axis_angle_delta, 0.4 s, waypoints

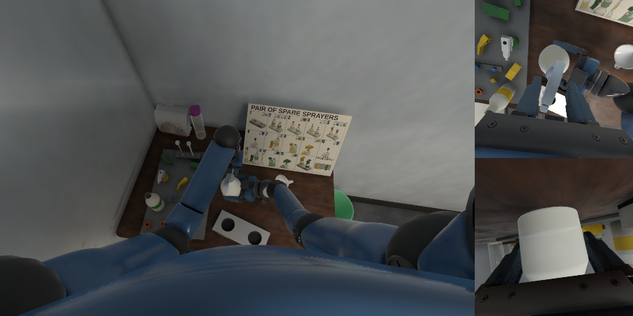R 456 -10 47, 31 83 -47, -94 35 0, 91. L 455 -13 220, 1 0 -100, -21 -98 0, 40. Base. Camera 95 -6 990, 47 -5 -88, -10 -100 0

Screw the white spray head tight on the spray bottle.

right position: 0.1 -0.1 0.0; rotation: 0.00 0.00 -1.00 13.4; gripper: 8.1
left position: 0.0 0.0 0.6; rotation: 0.00 0.01 1.00 46.0
base: 0.0 0.0 0.0
